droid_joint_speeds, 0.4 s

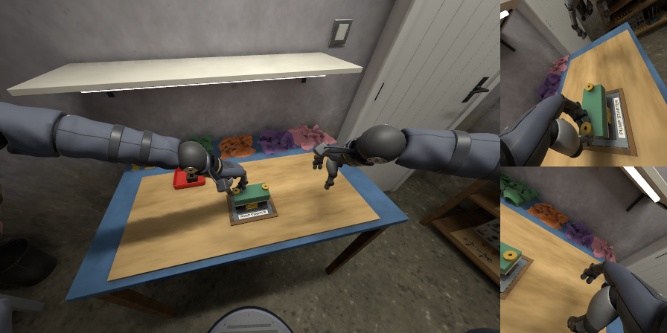R joints 121 64 -120 128 64 -64 70, 492 -244 185, 0 1 -100, 100 0 0, 70, tips 15 4 124, 24 89 125, 6 89 125, -10 40 66, -21 39 60. L joints 114 32 -126 114 74 -30 41, 491 34 120, 0 0 -100, -61 79 0, 16, tips 15 -31 124, 24 -63 125, 6 -62 125, -9 -41 58, -21 -40 53. Torso joints 651. Base. Head -2 43. Camera 134 -3 567, 73 -2 -69, -3 -100 0

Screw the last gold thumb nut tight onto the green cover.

[0.00, 0.01, 0.00, 0.00, 0.01, 0.00, -0.01, 0.27, 0.000, 0.000, 0.000, 0.000, 0.000, 0.000, 0.000, 0.000, 0.000, 0.000, 0.000, 0.000, 0.000, 0.000, 0.000, -0.58, 0.20, 0.70, -0.40, 1.27, -0.46, -2.40, 0.98, -0.003, -0.002, 0.000, 0.000, 0.000, 0.000, 0.000, 0.000, 0.000, -0.002, -0.002, -0.002, 0.000, 0.000, 0.000, -0.002, 0.000, 0.000, 0.000, 0.00, 0.00]
